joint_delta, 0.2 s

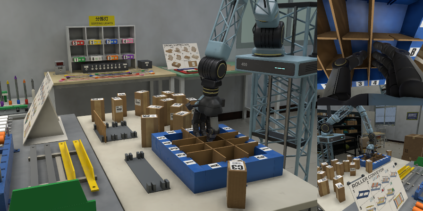R joints -25 48 -12 110 9 26 117, 644 141 94, -3 -9 -100, -30 -95 10, 13, tips 0 -20 176, 30 17 178, 0 17 178, -30 17 178. Torso joints 586. Camera 1575 1032 548, -59 -77 -25, -79 61 -2

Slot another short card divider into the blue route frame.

R500500500500500500500501t500500500i500501500m500501500r500503500
